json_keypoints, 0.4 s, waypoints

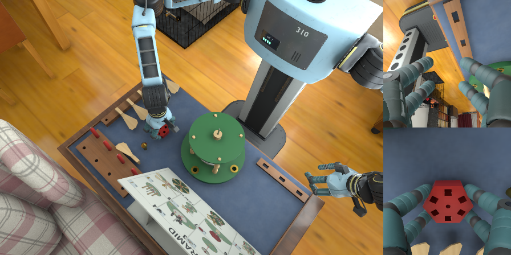R 490 -176 27, 0 0 -100, 100 0 0, 37, tips 19 -25 130, 19 28 131, -19 29 131, -19 -26 131. L 314 323 148, -15 -41 -90, 93 -35 0, 33, tips 19 24 131, 19 -25 131, -19 -25 131, -19 24 131. Base. Camera 727 169 884, -34 -28 -90, -68 73 3
{"right": {"points": [489.7, -176.0, 147.2, 461.0, -176.2, 27.2, 518.3, -176.4, 27.1], "thumb": [19.3, -25.3, 130.2], "index": [18.6, 28.2, 130.6], "middle": [-18.6, 28.6, 131.1], "ring": [-18.6, -26.4, 130.5]}, "left": {"points": [332.3, 372.3, 255.6, 338.5, 314.0, 147.6, 289.0, 332.8, 147.7], "thumb": [18.6, 24.1, 130.9], "index": [18.6, -25.0, 131.2], "middle": [-18.6, -24.9, 131.0], "ring": [-18.6, 24.3, 130.9]}, "base": [0.0, 0.0, 0.000]}

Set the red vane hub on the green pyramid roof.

{"right": {"points": [486.3, -165.5, 191.5, 464.9, -165.7, 71.6, 507.6, -165.8, 71.5], "thumb": [18.6, -1.7, 120.5], "index": [18.6, -9.8, 113.0], "middle": [-18.6, -10.2, 113.5], "ring": [-18.6, 10.6, 113.1]}, "left": {"points": [332.3, 372.5, 255.6, 338.7, 314.1, 147.6, 288.6, 333.1, 147.6], "thumb": [18.6, 24.2, 130.8], "index": [18.6, -25.6, 131.0], "middle": [-18.6, -24.5, 131.0], "ring": [-18.6, 24.9, 130.9]}, "base": [0.0, -0.1, 0.000]}
